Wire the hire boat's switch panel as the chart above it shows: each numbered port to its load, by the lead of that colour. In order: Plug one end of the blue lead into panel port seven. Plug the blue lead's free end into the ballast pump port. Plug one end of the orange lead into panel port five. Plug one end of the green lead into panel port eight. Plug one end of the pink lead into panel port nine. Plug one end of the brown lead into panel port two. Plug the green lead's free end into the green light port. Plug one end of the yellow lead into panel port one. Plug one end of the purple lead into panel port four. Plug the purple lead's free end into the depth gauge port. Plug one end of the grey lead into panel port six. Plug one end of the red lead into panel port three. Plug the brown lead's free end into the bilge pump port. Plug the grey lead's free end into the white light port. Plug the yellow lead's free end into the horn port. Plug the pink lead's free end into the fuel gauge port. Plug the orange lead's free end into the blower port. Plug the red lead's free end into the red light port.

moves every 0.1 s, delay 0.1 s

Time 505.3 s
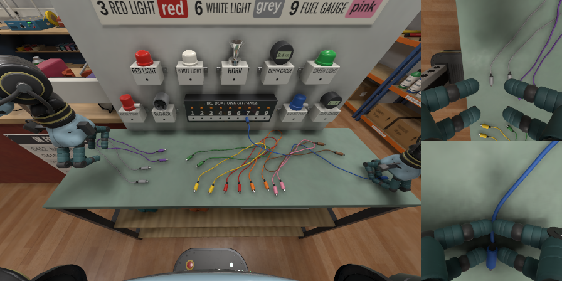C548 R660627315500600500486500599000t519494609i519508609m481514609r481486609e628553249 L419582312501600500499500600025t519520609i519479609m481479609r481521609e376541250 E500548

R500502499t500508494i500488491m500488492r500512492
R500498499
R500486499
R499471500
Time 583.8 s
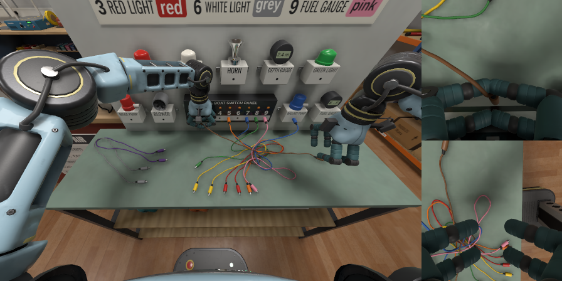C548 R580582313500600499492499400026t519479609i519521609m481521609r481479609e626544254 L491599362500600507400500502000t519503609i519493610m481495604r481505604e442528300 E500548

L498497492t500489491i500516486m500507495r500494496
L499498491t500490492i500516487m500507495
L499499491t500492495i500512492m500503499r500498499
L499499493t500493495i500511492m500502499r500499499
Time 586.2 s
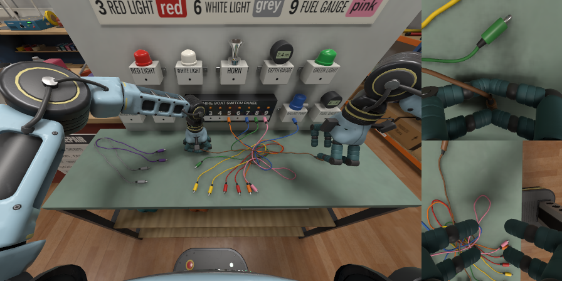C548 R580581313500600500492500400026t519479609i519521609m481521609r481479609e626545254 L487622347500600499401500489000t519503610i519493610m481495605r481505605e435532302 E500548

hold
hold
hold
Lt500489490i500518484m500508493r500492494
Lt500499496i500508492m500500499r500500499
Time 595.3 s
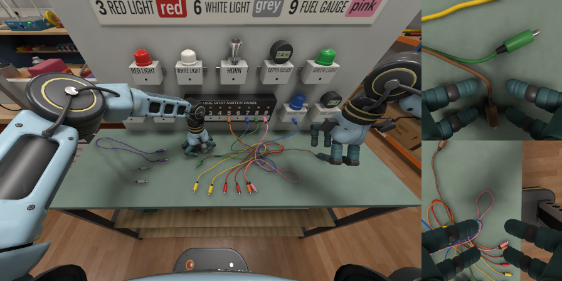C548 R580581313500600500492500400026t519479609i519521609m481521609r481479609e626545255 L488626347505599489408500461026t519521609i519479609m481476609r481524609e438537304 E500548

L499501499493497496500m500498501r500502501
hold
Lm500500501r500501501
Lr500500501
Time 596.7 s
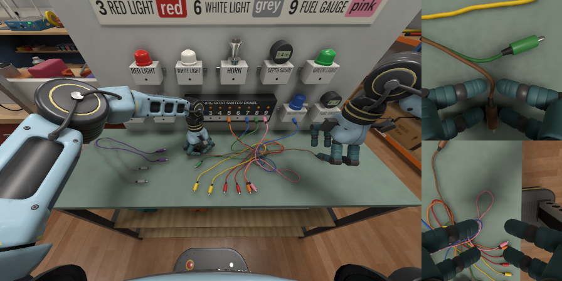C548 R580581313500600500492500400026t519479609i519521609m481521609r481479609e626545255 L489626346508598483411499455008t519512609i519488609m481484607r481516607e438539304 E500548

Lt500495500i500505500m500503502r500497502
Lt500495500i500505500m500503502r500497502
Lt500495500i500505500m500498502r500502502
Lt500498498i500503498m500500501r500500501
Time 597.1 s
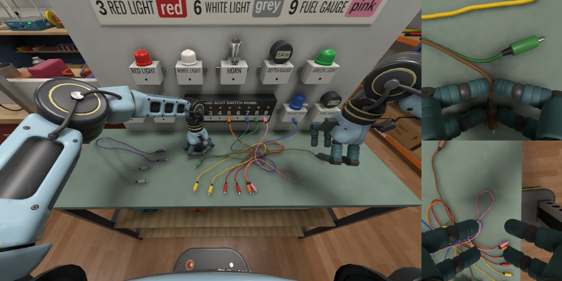C548 R580581313500600500492500400026t519479609i519521609m481521609r481479609e626545255 L489626346508598483411499455001t519508610i519491610m481487607r481513607e438539304 E500548

Lt500496496i500507495m500503499r500496499
Lt500494495i500509493m500506498r500494498
hold
hold
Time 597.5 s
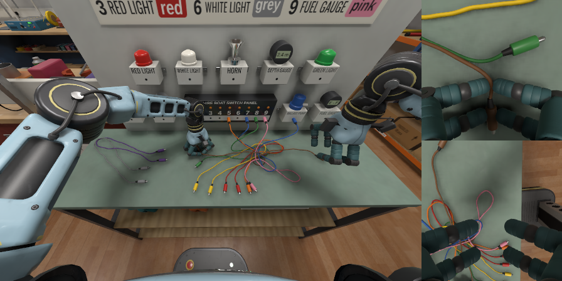C548 R580581313500600500492500400026t519479609i519521609m481521609r481479609e626545255 L489626346508598483411499455001t519508610i519491610m481488607r481512607e438539304 E500548

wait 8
L499504499501501500500t500495496i500507495m500504499r500496499
L499504499502502500500t500495497i500507496m500503500r500497500
L498505499505504501500t500496497i500506496m500502500
L498506499507506503500r500498500
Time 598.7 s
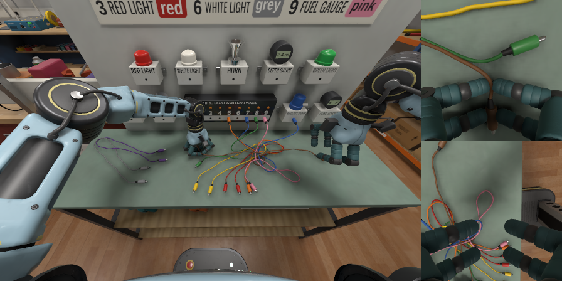C548 R580581313500600500492500400026t519479609i519521609m481521609r481479609e626545255 L489626346508598484411500455000t519508610i519491610m481488607r481512607e438539304 E500548

L497506499509508504500i500505497
L497506499510509504500t500496498m500502501r500498501
L497506499509508503500m500501501r500498501
L497506499507507503500t500497498
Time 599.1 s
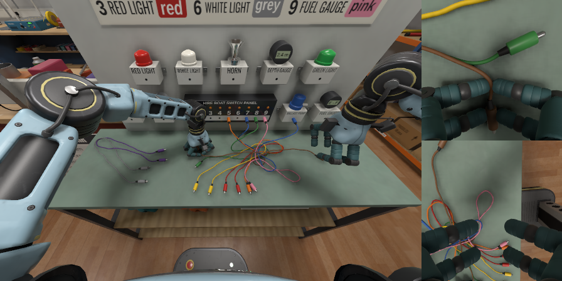C548 R580581314500600500492500400026t519479609i519521609m481521609r481479609e626545255 L488627347503600494407500463001t519507610i519491610m481488607r481512607e438535304 E500548

L497506499505504502500r500498500
hold
Li500505499
hold
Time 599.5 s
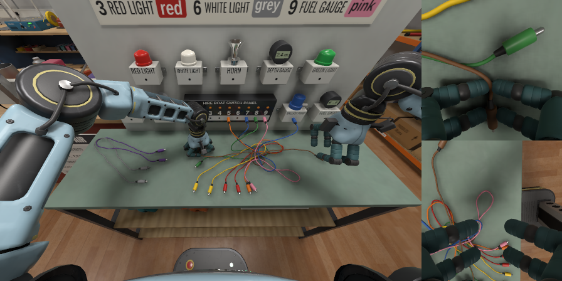C548 R580581314500600500492500400026t519479609i519521609m481521609r481479609e625544255 L488627347500600501405501468000t519507608i519490608m481487608r481512608e439533303 E500548

hold
Lt500496498i500508497m500505498r500495498
L497507499t500493496i500512494m500509495r500491495
Lt500491494i500514491m500511492r500488492
hold
L498506499500501501500i500514491
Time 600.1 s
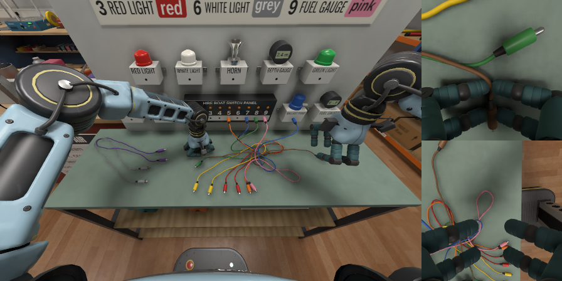C548 R580581314500600500492500400026t519479609i519521609m481521609r481479609e626544255 L488627347500600501405501468000t519507608i519491608m481488607r481511608e439533303 E500548

L498504499
L498494500500503500500
L499482501500506500500
L500467502501511500500
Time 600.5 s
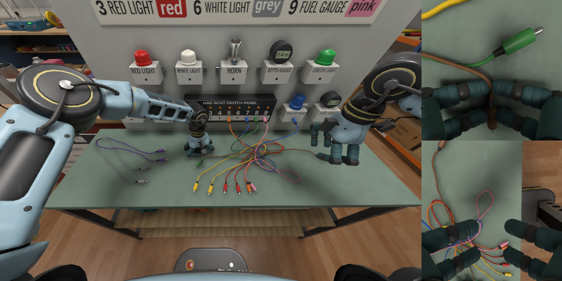C548 R580581313500600500492500400026t519479609i519521609m481521609r481479609e626544255 L488627347500600500405500469000t519507608i519491608m481489607r481511608e439533303 E500548

L503456503501515500500t500493496i500511494m500507496r500493496
L504451503501518501500t500494496i500510494m500506497r500494496
L505450506501520501500t500493495i500511493m500507496r500493495
L504456509500518501500t500492494i500512492m500509494r500492494
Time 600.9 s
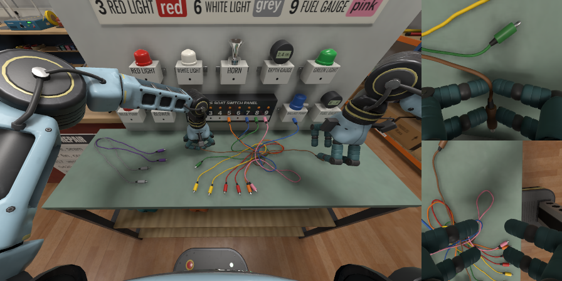C548 R580581313500600500492500400026t519479609i519521609m481521609r481479609e626544254 L489616347500600501402500481000t519507609i519491609m481488608r481511608e437527300 E500548

L503464511500514500500i500513491m500510493r500490493
L501477512500508500500t500491493i500514490m500511492r500489492
L500487510500504500500
L499495506t500493495i500511493m500507495r500493495
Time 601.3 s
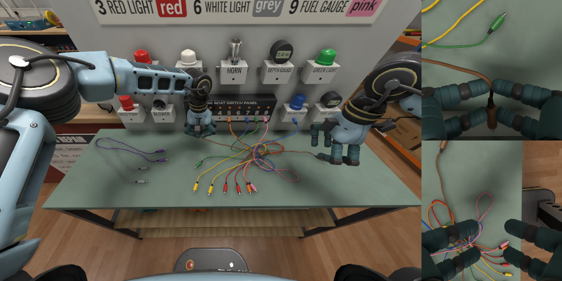C548 R580581313500600500492500400026t519479609i519521609m481521609r481479609e626544255 L490601351500600502400500502000t519507609i519491609m481489608r481511608e437524299 E500548

Lt500495497i500508496m500504498r500496498
hold
Lr500496497
Li500508495
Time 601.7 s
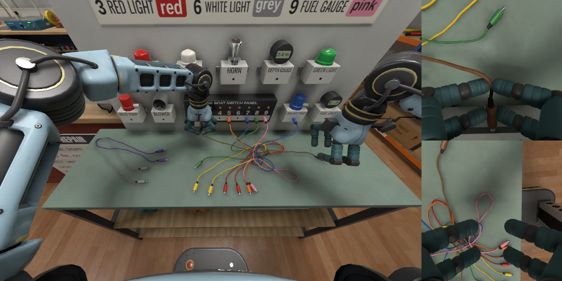C548 R580581313500600500492500400026t519479609i519521609m481521609r481479609e626544255 L491600353499600501400499503000t519508610i519491610m481488608r481512609e438525299 E500548

hold
hold
hold
hold
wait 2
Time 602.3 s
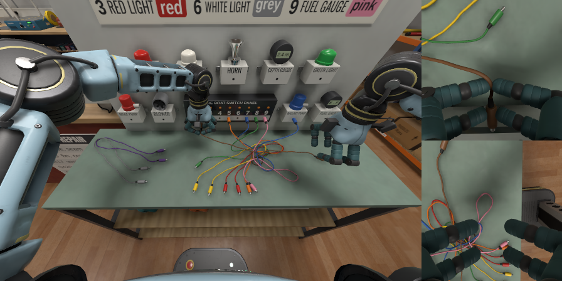C548 R580581313500600500492500400026t519479609i519521609m481521609r481479609e626544255 L491600353499600502400499503000t519508610i519491610m481488609r481512608e438525299 E500548

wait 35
L499499502
L499498505501501499500
L500497508
L500497509501502499500
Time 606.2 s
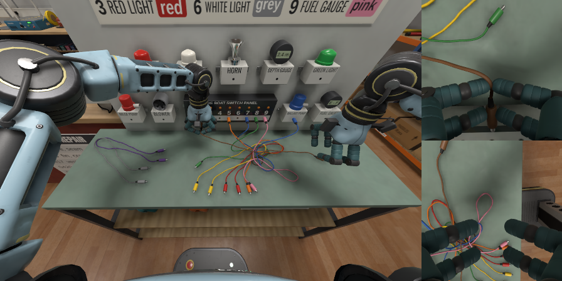C548 R580581313500600500492500400026t519479609i519521609m481521609r481479609e626545255 L491600354500600502400500503000t519508610i519491610m481488609r481512608e439525300 E500548

L500497509
L499498508
L499498506
L499497503
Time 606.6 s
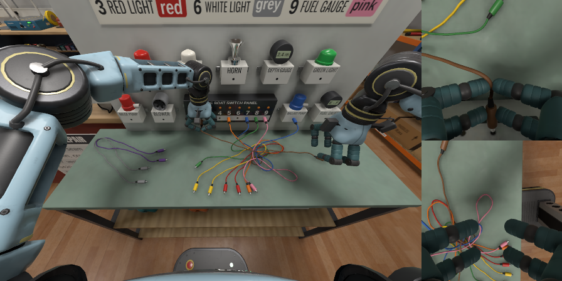C548 R580581313500600500492500400026t519479609i519521609m481521609r481479609e626544255 L491599357500600502400500504000t519508610i519491610m481488609r481512608e440527300 E500548

L499496501m500505497
Lt500494495i500509494m500506496r500494496
L499498501t500493495i500510493m500507495r500493496
Lt500494496i500508495m500503498r500497498
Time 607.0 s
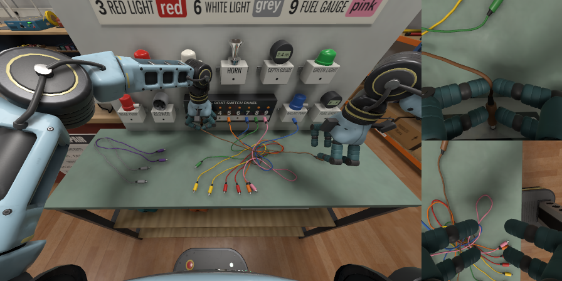C548 R580581313500600500492500400026t519479609i519521609m481521609r481479609e626545255 L491598359500600503400500505000t519508610i519491610m481489608r481510607e441527301 E500548

Lt500495497i500507496r500498499
Lt500494496i500508495r500497498
Lt500495497i500507496m500502499r500498499
Li500506496m500501499
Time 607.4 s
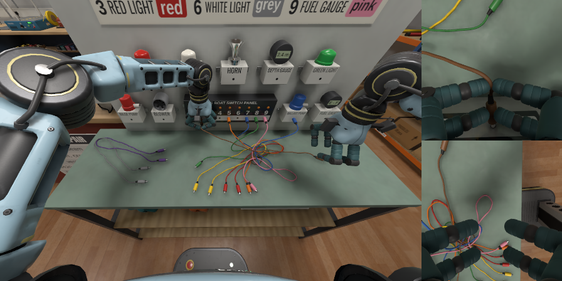C548 R580581313500600500492500400026t519479609i519521609m481521609r481479609e626545255 L491598359500600503400500505000t519508610i519491610m481490607r481510607e441527301 E500548

Li500507496m500502499
Li500506496m500501499r500499499
L498500501501500500500
L498500502
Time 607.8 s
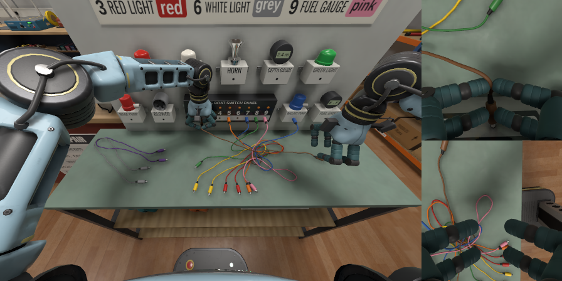C548 R580581313500600500492500400026t519479609i519521609m481521609r481479609e626545255 L491598359500600503400500505001t519508610i519491610m481490607r481510607e441527301 E500548

L498501503502500500500
hold
L499500502
hold
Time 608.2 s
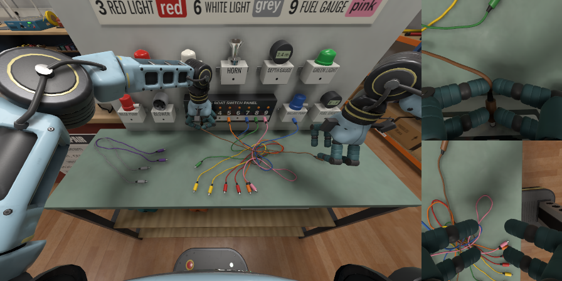C548 R580581313500600500492500400026t519479609i519521609m481521609r481479609e626545255 L491598360500600504400500505001t519508610i519491610m481490607r481510607e441527301 E500548

hold
hold
hold
L498501498
L498501495500499500500
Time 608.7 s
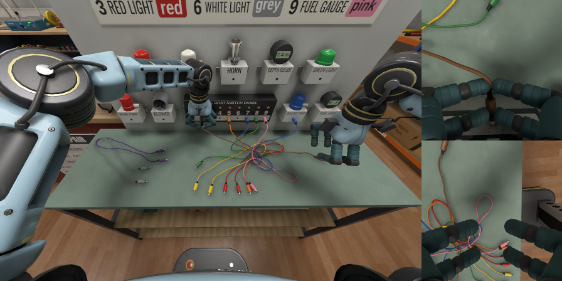C548 R580581313500600500492500400026t519479609i519521609m481521609r481479609e626544255 L491598360500600505400500505001t519508610i519491610m481490607r481510607e441527301 E500548

L498503488500497500500
L497506481499495500500
L496515476498490500500
L494525474497486500500i500507496m500501500r500499500
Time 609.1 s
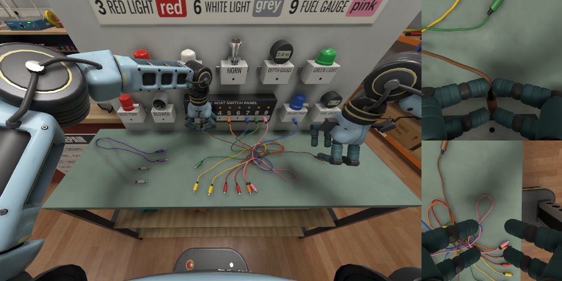C548 R580581313500600500492500400026t519479609i519521609m481521609r481479609e626544255 L491599357500600505400500502001t519508610i519491610m481490607r481510606e439525300 E500548

L493535476497482499500t500495496i500508495m500502499r500498499
L492542480497481499500t500494496
L493544486498482499500t500494495i500509494m500502499r500497499
L495541491498485500500t500493495i500510494m500502499
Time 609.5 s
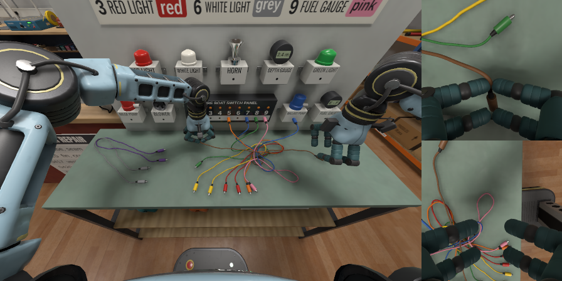C548 R580581313500600500492500400026t519479609i519521609m481521609r481479609e626545255 L489610349500600502401500483001t519508610i519491610m481492606r481508606e436526300 E500548

L497534495499490500500i500511493m500503499r500497499
L498527497500494500500t500492494i500511492m500503498r500497498
L499518498i500512492m500503498
L499511498t500493495i500510493m500501499r500499499
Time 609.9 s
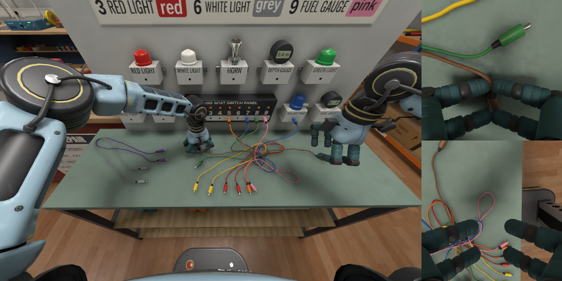C548 R580581313500600500492500400026t519479609i519521609m481521609r481479609e626545255 L488622347500600500405500470000t519507610i519491610m481493606r481507606e438531302 E500548

L499505499500499500500t500494496i500508495m500499501r500501501
Lt500495497i500507496r500502503
Lt500494496i500508495r500502502
Li500509494m500501499r500501502
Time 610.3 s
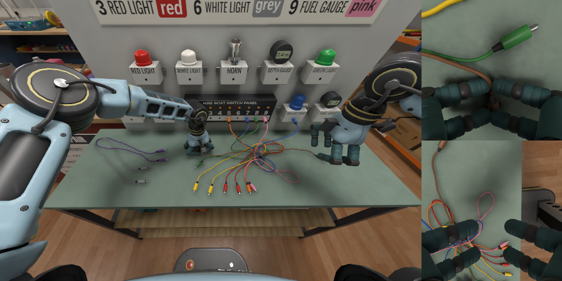C548 R580581313500600500492500400026t519479609i519521609m481521609r481479609e626545255 L488625347500600501405500468000t519507610i519491610m481492606r481506604e438532302 E500548

Lt500493495i500510493m500503498
Li500511493r500500502
Lt500492495m500503498r500500502
Lt500496496i500507495m500500499r500503503
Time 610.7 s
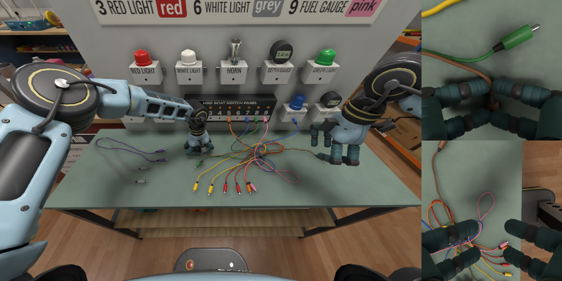C548 R580581313500600500492500400026t519479609i519521609m481521609r481479609e626545255 L488625347500600501405500468000t519507610i519491610m481492606r481505603e438532302 E500548

Lt500506498i500496498m500492502r500511505
Lt500515499i500487499m500485503r500518506
L498502499499501499500t500516500i500484500m500485503r500519506
Lr500519507
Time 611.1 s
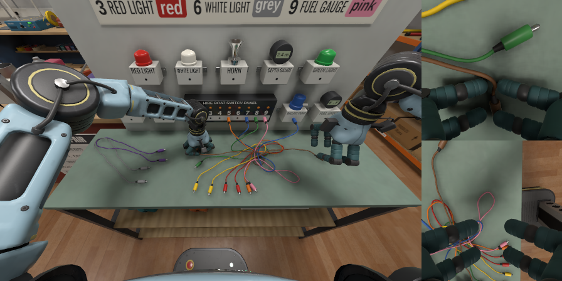C548 R580581313500600500492500400026t519479609i519521609m481521609r481479609e626545255 L488625347500600501405500468016t519516609i519485609m481484608r481512603e438532302 E500548

Li500494500r500517507
Lr500508504
L499499498r500500501
L499499498500499500500r500499499
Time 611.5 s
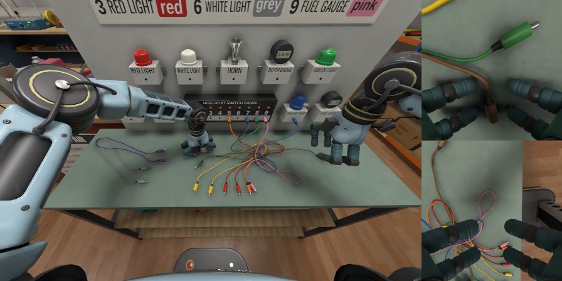C548 R580581313500600500492500400026t519479609i519521609m481521609r481479609e626544254 L488626347500600500405500468032t519524609i519476609m481476609r481526610e438533302 E500548

L500499498500498500500r500498499
L500500500500495500500
L500500500500493500500
L500499500500493500500
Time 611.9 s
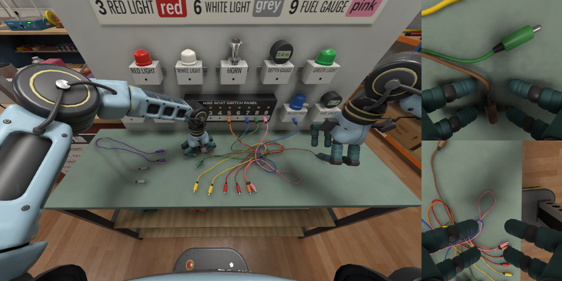C548 R580581313500600500492500400026t519479609i519521609m481521609r481479609e626545255 L488626347500600500406500465032t519524609i519476609m481476609r481524609e438533302 E500548

L500499500500494500500
hold
hold
hold
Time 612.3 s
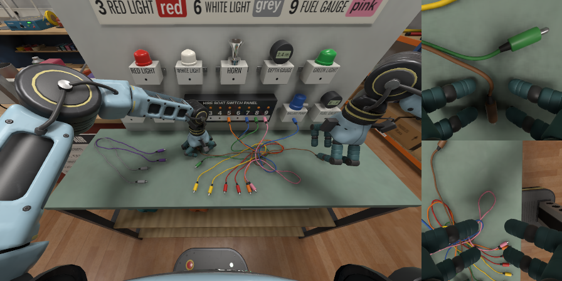C548 R580581313500600500492500400026t519479609i519521609m481521609r481479609e626545255 L488626347500600499409500459032t519524609i519476609m481476609r481524609e439533302 E500548

L500500498500498499500t500497500i500504500m500504500r500497500
L501500497500496499500t500495500i500505500m500505500r500495500
L502501496500494499500t500495500i500505500m500505500r500495500
L502502496500494499500t500495500i500505500m500505500r500495500
L501503497t500495500i500505500m500505500r500495500
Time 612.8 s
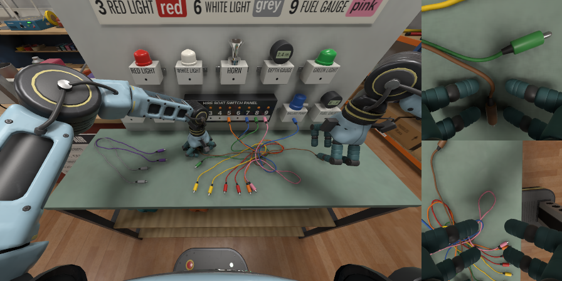C548 R580581313500600500492500400026t519479609i519521609m481521609r481479609e626545255 L488626347501600499410500456026t519521609i519479609m481480609r481521609e439533302 E500548

L500503498t500495500i500505500m500505500r500495500
Lt500495500i500505500m500505500r500495500
Lt500495500i500505500m500505500r500495500
Lt500495500i500505500m500505500
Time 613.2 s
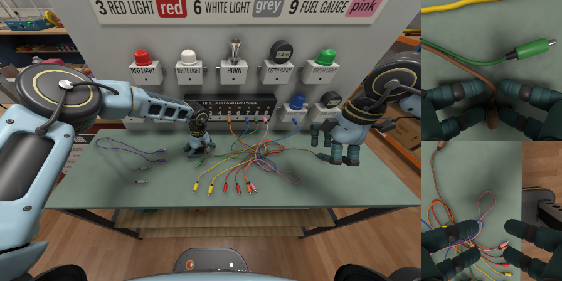C548 R580581313500600500492500400026t519479609i519521609m481521609r481479609e626545255 L489627346501600500412501452013t519514609i519485609m481486609r481515608e439533303 E500548

Lt500495500i500505500m500499500r500501500
Lt500495500i500505500
L499502499499500500500t500495500i500505500
Lt500495500i500505500m500499501r500501501
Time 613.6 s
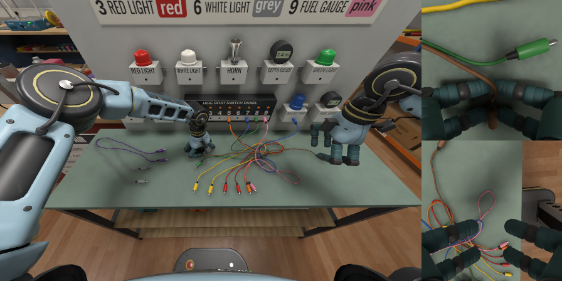C548 R580581313500600500492500400026t519479609i519521609m481521609r481479609e626545255 L489627346501600500412501452001t519508609i519491609m481487608r481514608e439533302 E500548

Lt500495500i500505500
Lt500495500i500505500
Lt500495500
Li500506499
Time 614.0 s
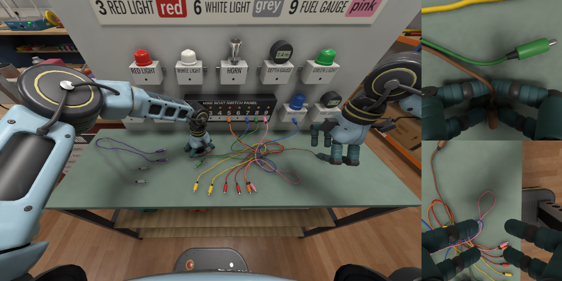C548 R580581313500600500492500400026t519479609i519521609m481521609r481479609e626545255 L489627347501600499412501452000t519505610i519493610m481487609r481514608e439533303 E500548

hold
hold
Lt500496497i500504497m500503499r500497499
Lt500493494i500509492m500508495r500492495
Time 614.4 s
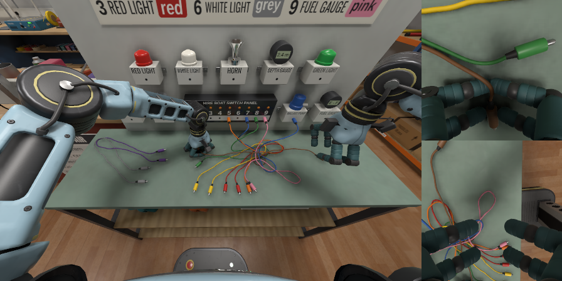C548 R580581313500600500492500400026t519479609i519521609m481521609r481479609e626545255 L489626347502600499412501452000t519504611i519493611m481486609r481515609e439533303 E500548

Lt500491492i500513489m500512492r500488492
Lt500491492i500514488m500512491r500489492
Li500514489
Lm500510492
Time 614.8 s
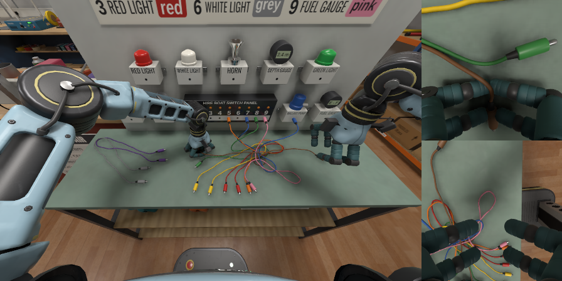C548 R580581313500600500492500400026t519479609i519521609m481521609r481479609e626544255 L489627346502600499412501452000t519503609i519493609m481489608r481512607e439533303 E500548

hold
L498499499
L498495499501502500500
L499486499501505501500
L500474500502510501500
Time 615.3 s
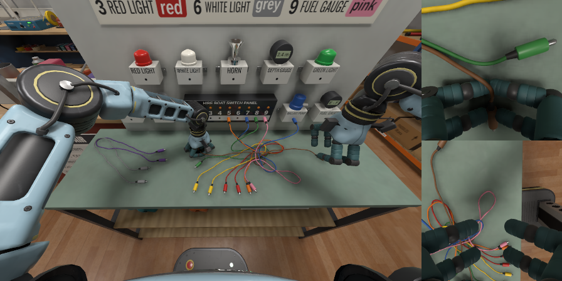C548 R580581313500600500492500400026t519479609i519521609m481521609r481479609e626544255 L489626346501600499412501453000t519503609i519493609m481489608r481511607e439533302 E500548

L500464501502516501500
L501457503503523501500
L502454505503527501500
L502453508503529502500
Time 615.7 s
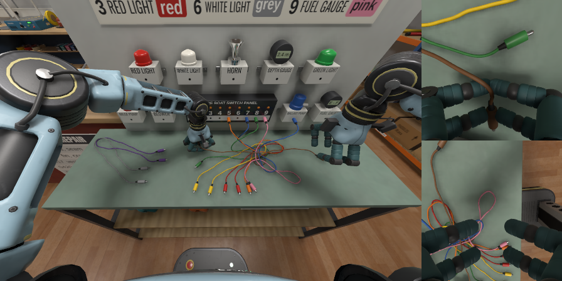C548 R580581313500600500492500400026t519479609i519521609m481521609r481479609e626545255 L489616347500600501405501468000t519503609i519493609m481489608r481511607e437527300 E500548

L502458510502526501500
L502465513501521501500
L502476513501514500500
L501486512
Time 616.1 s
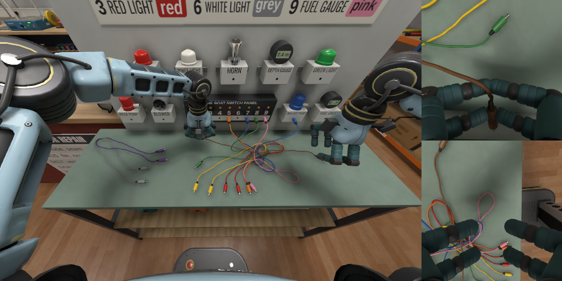C548 R580581313500600500492500400026t519479609i519521609m481521609r481479609e626544255 L490601351500600504400500498000t519503609i519493609m481489608r481511607e436523299 E500548

L500493508500503500500
L499497503500501500500
L499499501
hold
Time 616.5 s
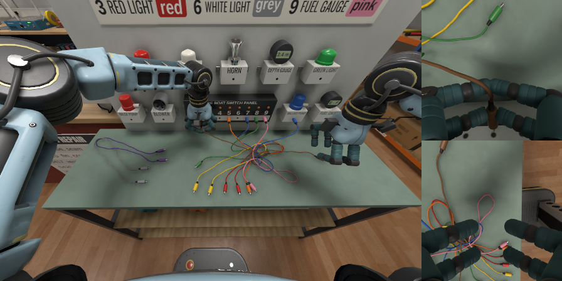C548 R580581313500600500492500400026t519479609i519521609m481521609r481479609e626544255 L491598354500600504400500505000t519503609i519493609m481489608r481511607e438524299 E500548

L499500499
hold
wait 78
L499499500
L499500502499500500500
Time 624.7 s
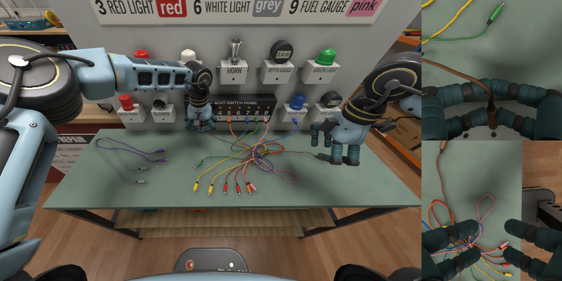C548 R580581313500600500492500400026t519479609i519521609m481521609r481479609e626545255 L491598354500600504400500505000t519503609i519493609m481489608r481511607e438524299 E500548

L499500505498501500500
L499500507
L499500507
L499500506
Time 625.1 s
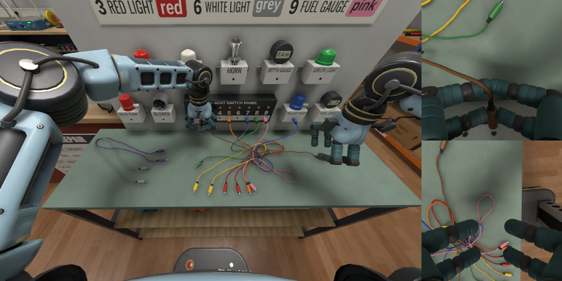C548 R580581313500600500492500400026t519479609i519521609m481521609r481479609e626545255 L491598355500600503400500506000t519503609i519493609m481489608r481511607e439526300 E500548

L499499504500500500500
L499499502
L499499501
hold
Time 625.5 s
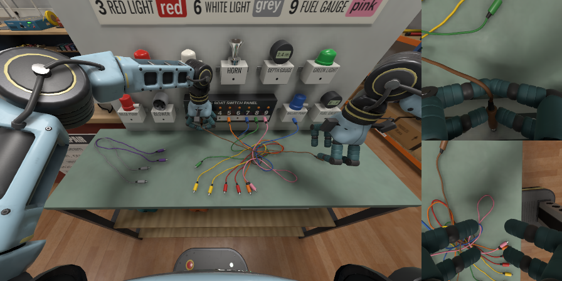C548 R580581313500600500492500400026t519479609i519521609m481521609r481479609e626544255 L491598358500600502400500506000t519503609i519493609m481489608r481511607e441527301 E500548

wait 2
Lt500489490i500517484m500514488r500486489
Lt500488489i500518483
Lm500515487r500486488
L499500501
L499500503
